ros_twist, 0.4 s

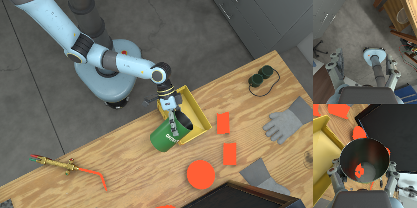R 594 -440 965, 53 -65 -55, 0 -64 77, 94. L 614 241 1085, 0 0 -100, 0 -100 0, 104. Camera 562 -623 1885, -8 26 -96, 95 30 0

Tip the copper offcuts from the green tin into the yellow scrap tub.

right_twist: {linear: {x: 0.016, y: 0.041, z: -0.008}, angular: {x: -0.36, y: 0.22, z: 0.20}}
right_gripper: {position: 0.079}
left_twist: {linear: {x: 0.000, y: 0.000, z: 0.000}, angular: {x: 0.00, y: 0.00, z: 0.00}}
left_gripper: {position: 0.104}
